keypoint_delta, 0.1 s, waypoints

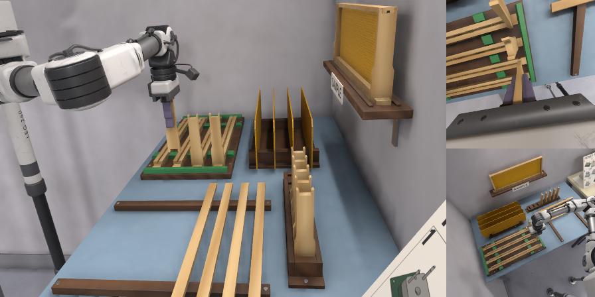R -168 301 995, 0 100 -1, -13 0 -99, 9. Base. Camera 458, -3 36 93, 100 7 0

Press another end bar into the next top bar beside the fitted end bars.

R500502501499499490501499508 B500500500
